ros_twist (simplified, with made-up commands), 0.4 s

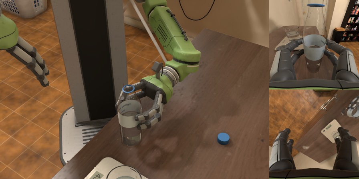R 600 -183 309, 0 0 -100, 0 100 0, 126, tips 18 -74 147, 18 74 147, -18 74 147, -18 -74 147. L 547 70 101, 63 -77 -14, -78 -63 0, 50, tips 18 33 146, 18 -33 146, -18 -34 146, -18 34 146. Camera 1196 1 770, -74 10 -67, 16 99 -4

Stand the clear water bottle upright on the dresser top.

right_twist: {linear: {x: 0.000, y: 0.000, z: 0.000}, angular: {x: 0.00, y: 0.00, z: 0.00}}
right_gripper: {position: 0.126}
right_thumb: {thumb_x: 0.000, thumb_y: 0.000, thumb_z: 0.000}
right_index: {index_x: 0.000, index_y: 0.000, index_z: 0.000}
right_middle: {middle_x: 0.000, middle_y: 0.000, middle_z: 0.000}
right_ring: {ring_x: 0.000, ring_y: 0.000, ring_z: 0.000}
left_twist: {linear: {x: -0.004, y: 0.007, z: -0.001}, angular: {x: 0.00, y: 0.00, z: 0.00}}
left_gripper: {position: 0.100}
left_thumb: {thumb_x: 0.000, thumb_y: 0.085, thumb_z: 0.005}
left_index: {index_x: 0.000, index_y: -0.103, index_z: 0.008}
left_middle: {middle_x: 0.000, middle_y: -0.098, middle_z: 0.008}
left_ring: {ring_x: 0.000, ring_y: 0.097, ring_z: 0.008}
